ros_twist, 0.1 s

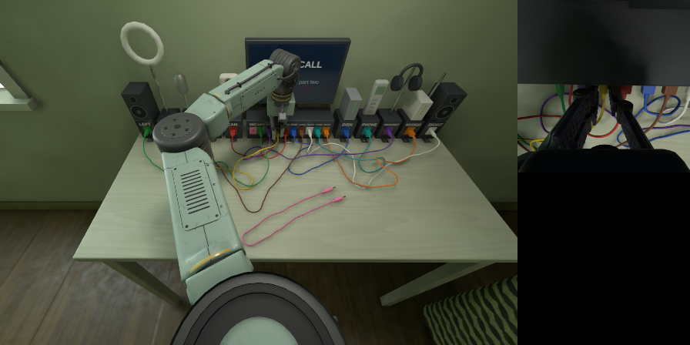R 863 -68 53, 7 0 -100, 1 -100 0, 14. Base. Head 0 50. Camera 233 0 569, 65 0 -76, 0 -100 0

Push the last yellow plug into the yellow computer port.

twist: {linear: {x: -0.048, y: -0.009, z: 0.076}, angular: {x: 0.04, y: 0.00, z: -0.09}}
gripper: {position: 0.038}
cmd_vel: {linear: {x: 0.000, y: 0.000}, angular: {z: 0.00}}
head: {pan: 0.00, tilt: 0.00}
